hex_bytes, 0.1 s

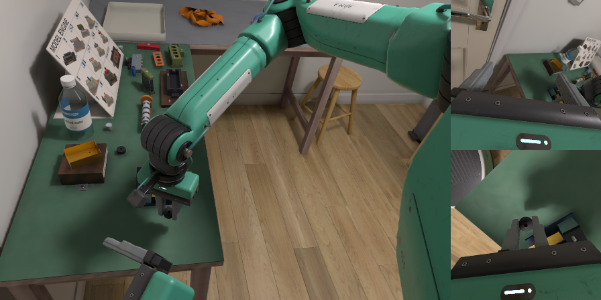R -62 599 426, -1 100 0, -96 -1 30, 22. L -119 395 158, -77 40 50, 38 -35 86, 110. Base. Camera 1379, 7 69 72, 99 -10 0

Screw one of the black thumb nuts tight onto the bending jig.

7F58127AB80D7FC68EFFF800800800800800800000800800800
